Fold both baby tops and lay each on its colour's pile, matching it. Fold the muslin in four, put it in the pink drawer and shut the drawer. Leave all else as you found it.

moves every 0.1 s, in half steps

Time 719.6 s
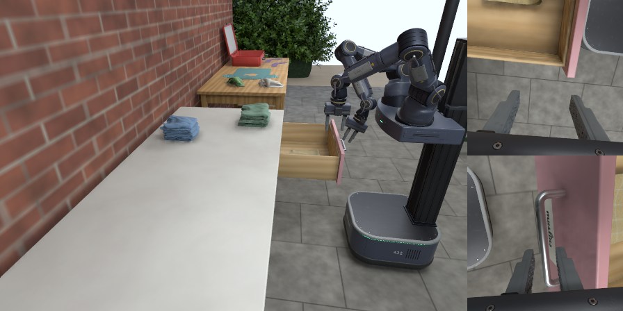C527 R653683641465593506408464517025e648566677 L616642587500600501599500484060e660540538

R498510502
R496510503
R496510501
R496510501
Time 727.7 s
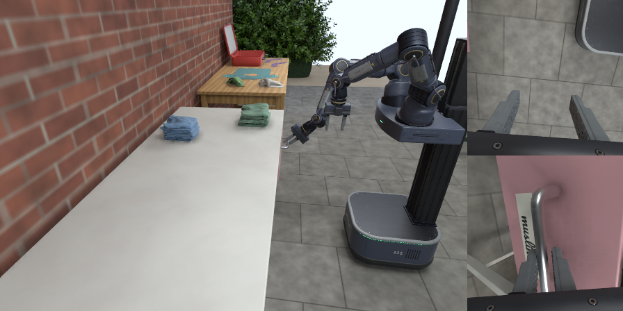C527 R570692656426565514436424511016e644588680 L616642587500600501599500484060e660540538

R494494503
R493496503
R493494503
R494494503
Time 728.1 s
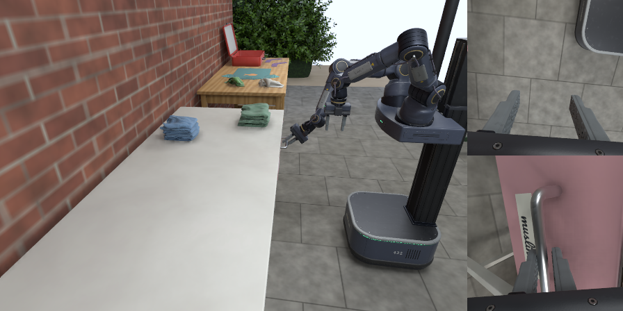C527 R568692657425565513436424512016e644588680 L616642587500600501599500484060e660540538

R494494501500502502500
R494494501
R494494501
R494496501
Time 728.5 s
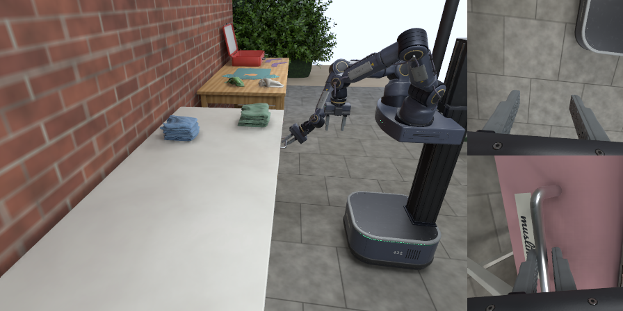C527 R567692657425565514436424512016e644589679 L616642587500600501599500484060e660540538

R492494502
R491494504
R489494504
R502496502500500502500
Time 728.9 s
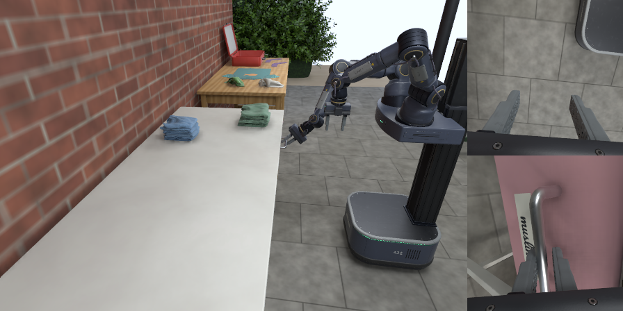C527 R567692657425565514436424512017e644590679 L616642587500600501599500484060e660540538

hold
hold
R502494500
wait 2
R502498502
hold
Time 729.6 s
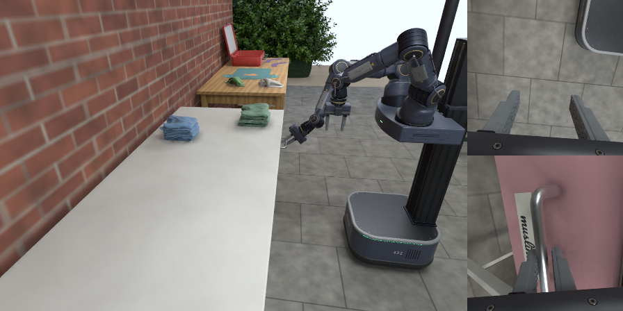C527 R567692657425565514436424511016e644589679 L616642587500600501599500484060e660540538

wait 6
R502498502500500500517
hold
hold
hold
hold
hold
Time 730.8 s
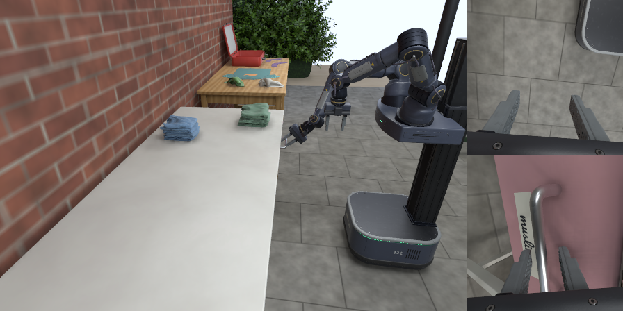C527 R567692657425565514436424511032e644589680 L616642587500600501599500484060e660540538

R504498499
R510490498
R517478495
R527470495
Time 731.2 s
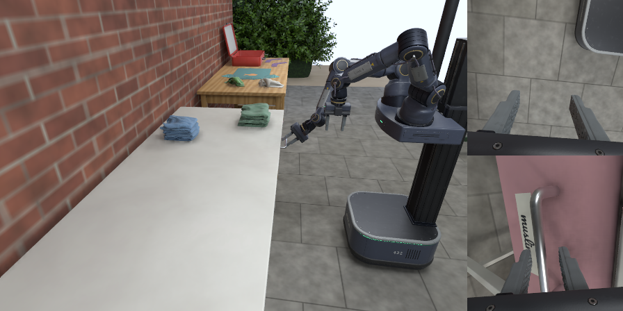C527 R569689656425565514436424511032e644587680 L616642587500600501599500484060e660540538

R534468495
R536468495
R538468495
R540470496499500496500
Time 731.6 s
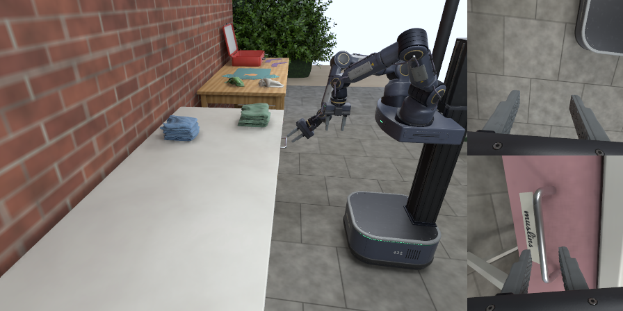C527 R577683655425565514436424511032e645579681 L616642587500600501599500484060e660540538

R541470500498500490500
R542470504496500489500
R542472508496500489500
R541474510498500488500
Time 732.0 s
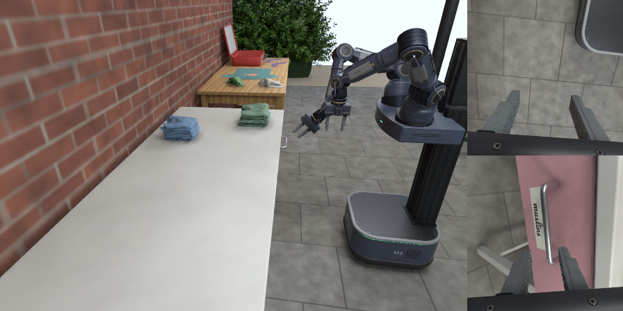C527 R586677656431571512430430513032e647570684 L616642587500600501599500484060e660540538

R539472513498500488500
R540472515498500488500
R540474517496500489500
R538472519496500489500
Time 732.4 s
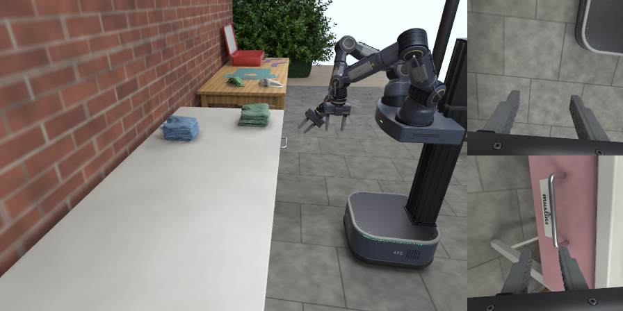C527 R593672659436576511425435514032e651560688 L616642587500600501599500484060e660540538

R539472521498500488500
R539472521498498488500
R539472521497498486500
R537472523497500486500
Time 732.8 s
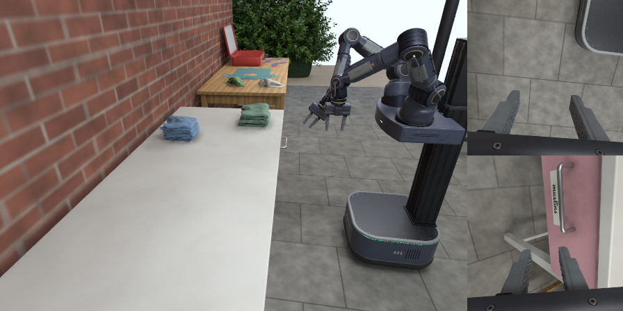C527 R602665664444583508419444515032e656551692 L616642587500600501599500484060e660540538

R537472523497500484500
R535474524497500484500
R536474526499500484500
R536474530499500484500
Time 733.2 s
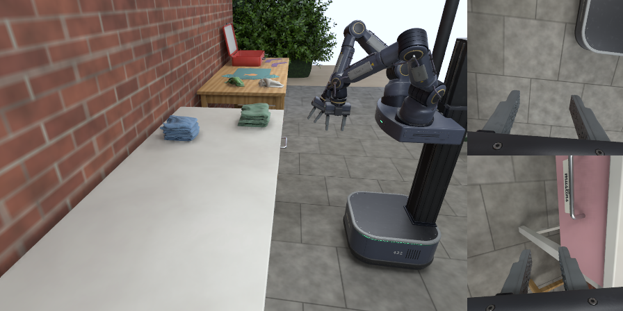C527 R609660669454589507413454515032e663542695 L616642587500600501599500484060e660540538

R534474528497500486500
R534474530497500486500
R533474532499498486500
R533476532499498486500
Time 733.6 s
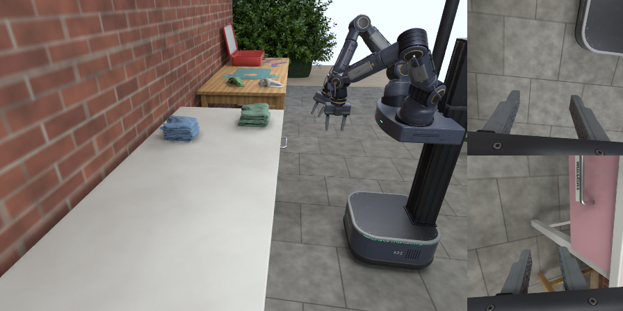C527 R616654675463593506408463515032e670535699 L616642587500600501599500484060e660540538

R533478532497500486500
R531476533497500486500
R529476533497500486500
R527480531497498486500
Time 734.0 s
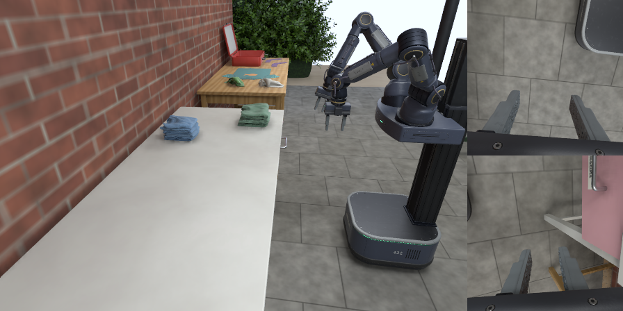C527 R622650682473596504405472516032e678533709 L616642587500600501599500484060e660540538

R522482528498498488500
R517486523500500492500
R512488518501500494500
R508494509499500496500
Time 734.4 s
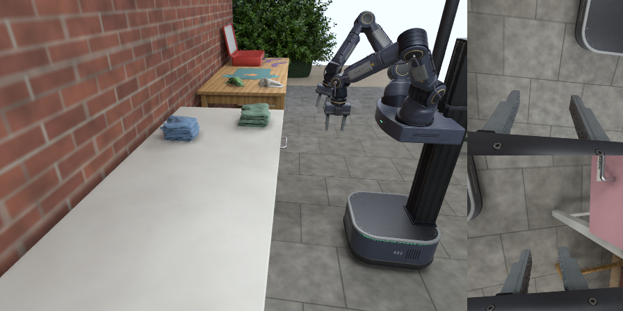C527 R625647687479598503404478515032e682532714 L616642587500600501599500484060e660540538

hold
hold
hold
hold
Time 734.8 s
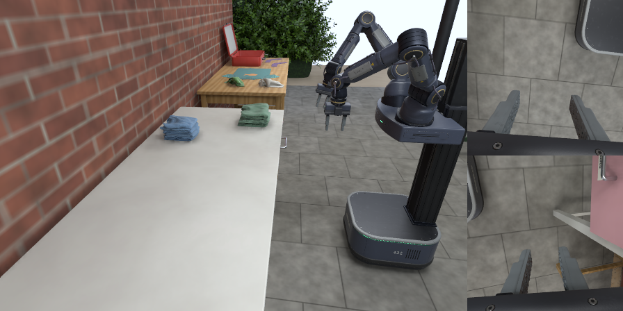C527 R625647687479598503404479516032e682532714 L616642587500600500599500484060e660540538

hold
hold
hold
hold
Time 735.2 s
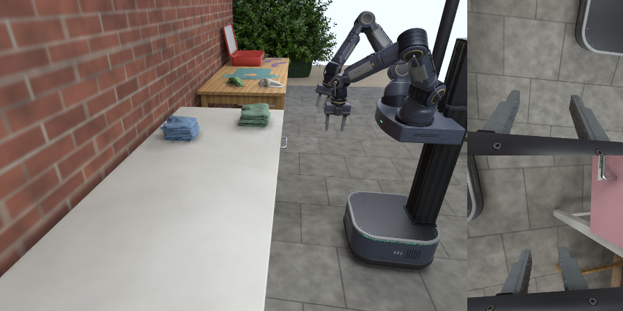C527 R625647687479598503404479516032e682532714 L616642587500600500599500484060e660540538

done
